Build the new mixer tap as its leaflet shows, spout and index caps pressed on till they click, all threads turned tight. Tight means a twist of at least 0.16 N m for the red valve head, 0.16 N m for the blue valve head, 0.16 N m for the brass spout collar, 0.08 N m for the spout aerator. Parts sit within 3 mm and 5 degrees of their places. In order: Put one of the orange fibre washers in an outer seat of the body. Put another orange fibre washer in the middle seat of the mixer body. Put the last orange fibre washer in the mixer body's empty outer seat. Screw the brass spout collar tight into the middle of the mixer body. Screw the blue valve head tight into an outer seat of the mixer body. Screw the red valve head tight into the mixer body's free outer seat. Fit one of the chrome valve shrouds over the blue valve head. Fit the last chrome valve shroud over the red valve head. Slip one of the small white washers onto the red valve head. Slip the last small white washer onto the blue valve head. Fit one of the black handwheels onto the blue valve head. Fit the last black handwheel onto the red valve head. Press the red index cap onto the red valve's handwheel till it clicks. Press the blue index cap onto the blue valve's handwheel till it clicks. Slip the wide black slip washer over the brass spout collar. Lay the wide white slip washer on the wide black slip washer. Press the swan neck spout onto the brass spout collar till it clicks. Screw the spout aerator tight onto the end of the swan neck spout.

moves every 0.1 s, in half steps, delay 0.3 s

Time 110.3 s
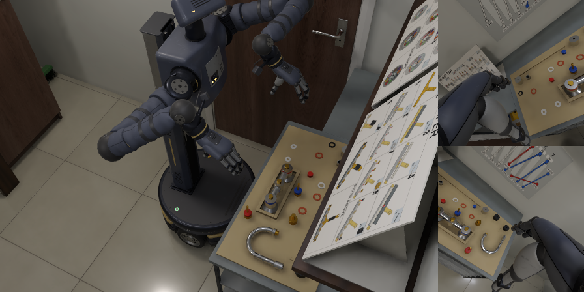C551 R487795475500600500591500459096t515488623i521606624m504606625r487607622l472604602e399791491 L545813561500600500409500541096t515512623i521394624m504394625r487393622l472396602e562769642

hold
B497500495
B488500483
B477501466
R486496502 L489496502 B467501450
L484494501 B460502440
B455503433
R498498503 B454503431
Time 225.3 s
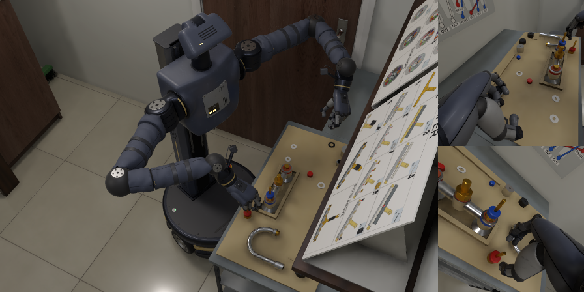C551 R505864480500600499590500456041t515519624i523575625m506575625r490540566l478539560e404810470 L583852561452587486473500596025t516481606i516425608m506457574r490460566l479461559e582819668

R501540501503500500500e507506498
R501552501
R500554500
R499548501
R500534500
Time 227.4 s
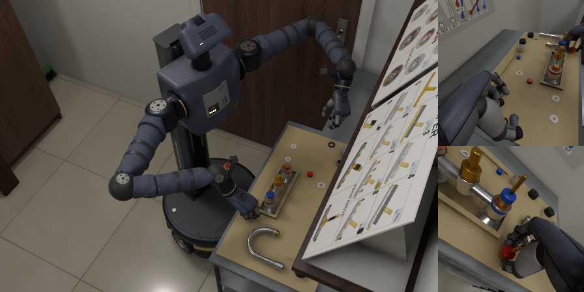C551 R505879480500600501590500456025t515525624i524564626m506566625r490540566l478539560e406815469 L583852561452587486473500596025t516481606i516425608m506457574r490460566l479461559e582819668

Rr500500497l500500498
Rl500500498
Rr500500497l500500498
hold
R500494500r499500497l500501498
R501474501
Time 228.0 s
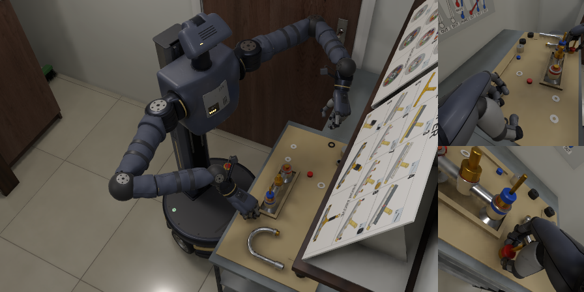C551 R505879480500600501590500456022t515528624i524564625m506565625r491540560l479540555e406815469 L583852561452587486473500596025t516481606i516425608m506457574r490460566l479461559e582819668

R503448503500498500500
R508422509500488500500t502512497r500501499l500501498
R514404518500476500500t502513497e502460504
R524400527500460500500t502515496i499493498m499493497e514458502
R535402536500446500500t502516495i499492498m499492497r500501499e525460498
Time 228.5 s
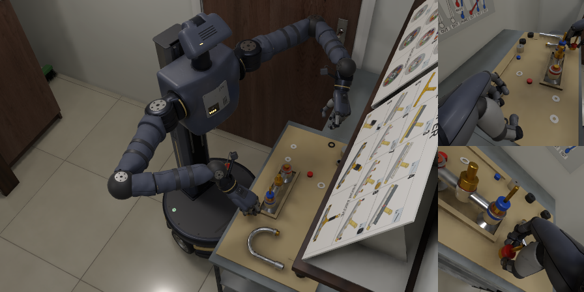C551 R506869481500600501591500459022t515528624i524564625m506565625r490540558l478541553e405812470 L583852561452587486473500596025t516481606i516425608m506457574r490460566l479461559e582819668

R544412544500434500500t502517495i499491498
R550420552500424500500m500492497r500501499
R555434559500416500500r500502499
R556448560500412500500
R556464560501410499500e606500495
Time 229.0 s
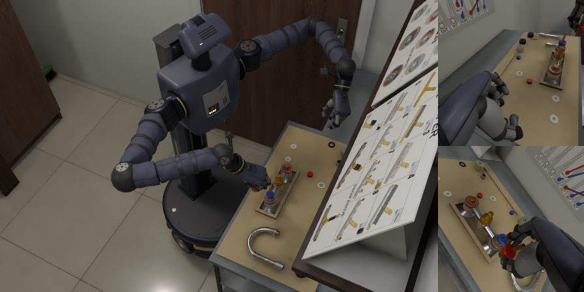C551 R515844491500600500599500511021t516528624i524564625m506565624r490542556l478542551e414802469 L583852561452587486473500596025t516481606i516425608m506457574r490460566l479461559e582819668

R556476560501410499500e613504501
R555492562501412499500e624510511
R555508562500412500500
R555532559499414499500
R553552555500420497500
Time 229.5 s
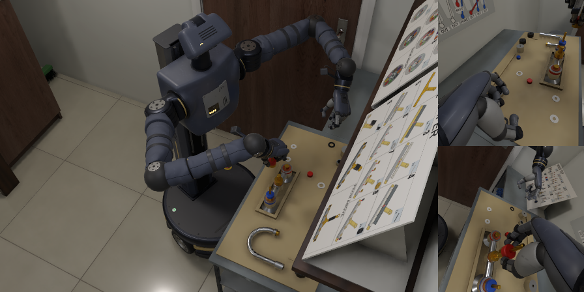C551 R532835510499600501552500586021t516528624i524564625m506565624r490543556l478542551e444802469 L583852561452587486473500596025t516481606i516425608m506457574r490460566l479461559e582819668

R540572543501438499500e591540535
R525582530500458500500e561536527
R511574515499478499500e531534514
R503556505499490499500e512526505
R500530500
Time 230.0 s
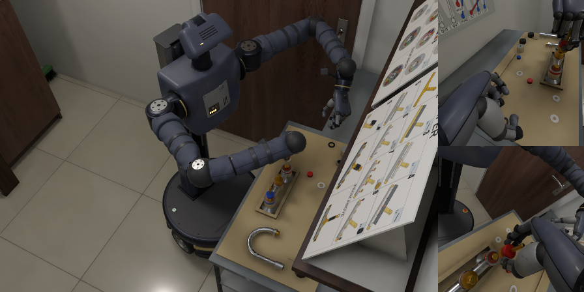C551 R543850521499600501498499600021t516528624i524564625m506565624r490543556l478542551e472812477 L583852561452587486473500596025t516481606i516425608m506457574r490460566l479461559e582819668

hold
hold
hold
hold
R500504497501500501500
R498506496502500504500
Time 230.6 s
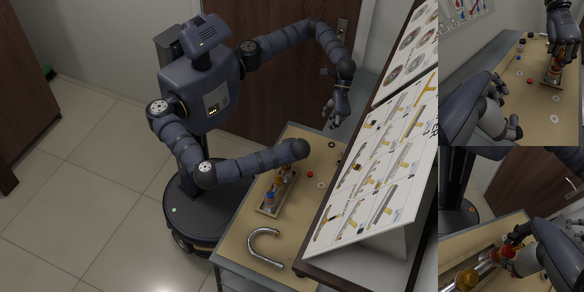C551 R543858522500600500493500600021t516528624i524564625m506565624r490543556l478542551e473816478 L583852561452587486473500596025t516481606i516425608m506457574r490460566l479461559e582820668

R500508497
R500508500
R499514501
R497516500
R499510499
